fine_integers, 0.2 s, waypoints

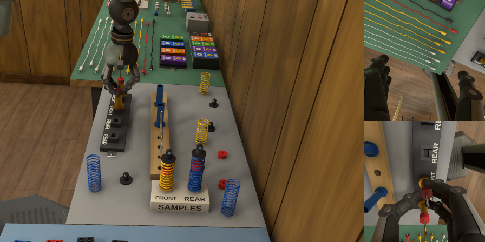R 381 -112 911, -5 1 -100, -98 21 5, 18, tips 0 -14 144, 23 7 144, 0 21 147, -23 7 144. L 445 276 1079, 0 0 -100, 0 -100 0, 126, tips 0 76 145, 23 -74 147, 0 -74 147, -23 -74 147. Base. Camera 153 -1054 1451, 35 76 -55, 93 -37 8
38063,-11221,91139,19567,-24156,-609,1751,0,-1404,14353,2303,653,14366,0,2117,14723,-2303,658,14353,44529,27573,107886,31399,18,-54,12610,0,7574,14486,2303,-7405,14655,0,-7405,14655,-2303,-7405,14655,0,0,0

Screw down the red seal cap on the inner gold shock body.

37963,-11372,91079,12934,-28371,-715,276,0,-504,14053,2303,709,14370,0,399,14199,-2303,709,14357,44545,27568,107909,31404,17,-32,12610,0,7574,14486,2303,-7405,14655,0,-7405,14655,-2303,-7405,14655,3,8,1
